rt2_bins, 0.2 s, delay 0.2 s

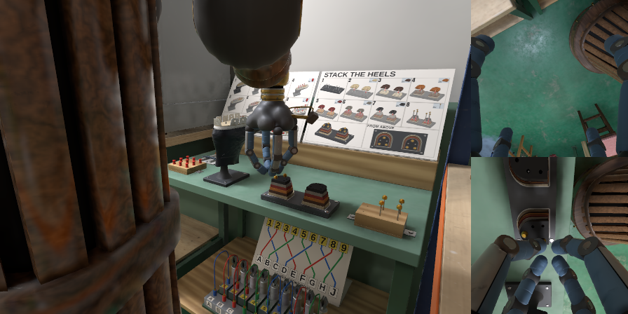R 412 -200 93, 0 -1 -100, -42 91 -1, 19, tips 0 -20 179, 18 0 179, 0 18 178, -18 0 179. L 348 353 277, 0 0 -100, 0 -100 0, 195, tips 0 110 179, 110 0 179, 0 -110 179, -110 0 179. Base. Camera -295 -320 321, 92 29 -27, 30 -96 0

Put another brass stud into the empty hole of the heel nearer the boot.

0 127 126 132 128 128 128 232 128 128 128 128 128 128 128 128 128 128 128 128 128 128 128 128 128 128 0 128 128 128 128 128 128 128 128 128 128 128 128 128 128 128
